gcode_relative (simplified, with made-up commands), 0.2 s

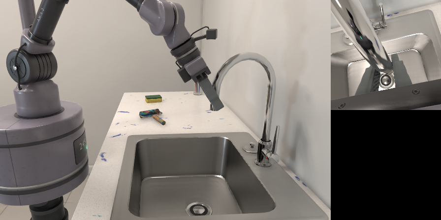R 599 -204 1134, 53 0 -85, 0 -100 0, 23. Camera 421 -885 1331, 5 95 -30, 100 -6 -1

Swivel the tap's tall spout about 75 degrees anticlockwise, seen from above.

G91 G1 X14.7 Y-31.9 Z-0.9 A0.0 B0.0 C3.9 S19.5
